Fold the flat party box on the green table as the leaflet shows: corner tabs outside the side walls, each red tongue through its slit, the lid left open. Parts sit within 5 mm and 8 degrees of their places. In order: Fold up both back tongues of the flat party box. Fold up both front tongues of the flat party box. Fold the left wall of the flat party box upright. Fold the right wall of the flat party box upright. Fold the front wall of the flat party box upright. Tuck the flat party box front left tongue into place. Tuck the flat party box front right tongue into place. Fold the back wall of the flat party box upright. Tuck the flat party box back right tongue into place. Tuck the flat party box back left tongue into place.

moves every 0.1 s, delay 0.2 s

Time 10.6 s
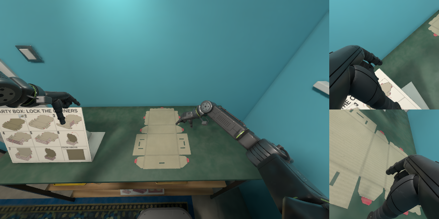C549 R531636363493600502403493524061t513489603i513589604m505537563r492534555l482533550e588589292 L409571330500600500500500400061t513511603i513411604m505463563r491467556l482467550e369545245 E500549

hold
hold
hold
hold
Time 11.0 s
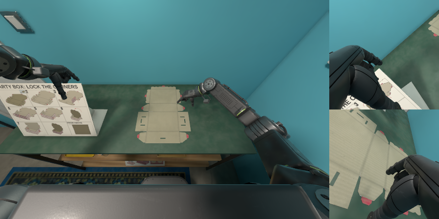C554 R532634364493600502403493525061t513489603i513589604m505537563r492534555l482533550e588588293 L410569332500600500500500400061t513511603i513411604m505463563r491467556l482467550e370544247 E500554

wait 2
L500499501500501501500
L498499504499503504500
L497499509498507507500
L497498514497511510500e503485517
L499498520497514512500e505485524
L503500526496518514500e508484532
